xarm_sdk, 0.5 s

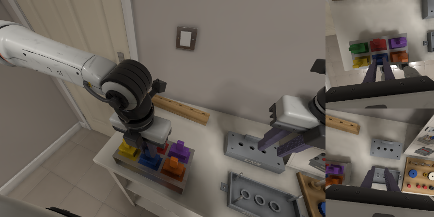R 404 -200 188, 20 -2 -98, -11 -99 0, 34. L 335 122 130, 13 -1 -99, -11 -99 0, 21. Base. Camera 149 23 501, 70 21 -69, 28 -96 0
right.set_servo_cartesian([403.7, -199.6, 187.5, 180.0, -11.5, -6.6])
right.set_gripper_position(226)
left.set_servo_cartesian([334.5, 122.4, 129.7, -179.7, -7.3, -6.4])
left.set_gripper_position(140)
base.move(0.0, 0.0, 0.0)

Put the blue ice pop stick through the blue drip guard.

right.set_servo_cartesian([404.0, -199.6, 187.7, 179.9, -11.4, -6.6])
left.set_servo_cartesian([335.1, 122.4, 129.7, -179.8, -7.3, -6.4])
left.set_gripper_position(223)
base.move(0.0, 0.1, 0.0)
